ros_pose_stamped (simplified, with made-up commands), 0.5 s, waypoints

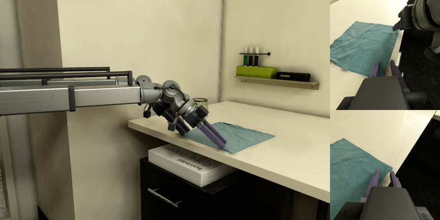R 847 -599 765, 39 -63 -67, -85 -52 0, 30. L 853 -419 766, 27 -69 -67, -93 -37 0, 30. Camera 149 -1140 1068, 63 74 -22, 76 -65 0
right_pose: {position: {x: 0.8469, y: -0.5994, z: 0.7652}, orientation: {x: 0.797, y: -0.446, z: 0.357, w: 0.197}}
right_gripper: {position: 0.0302}
left_pose: {position: {x: 0.8533, y: -0.4189, z: 0.7655}, orientation: {x: 0.755, y: -0.513, z: 0.336, w: 0.231}}
left_gripper: {position: 0.0302}

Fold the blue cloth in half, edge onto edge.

right_pose: {position: {x: 0.8468, y: -0.5988, z: 0.7540}, orientation: {x: 0.808, y: -0.452, z: 0.330, w: 0.183}}
left_pose: {position: {x: 0.8534, y: -0.4194, z: 0.7550}, orientation: {x: 0.765, y: -0.520, z: 0.314, w: 0.214}}
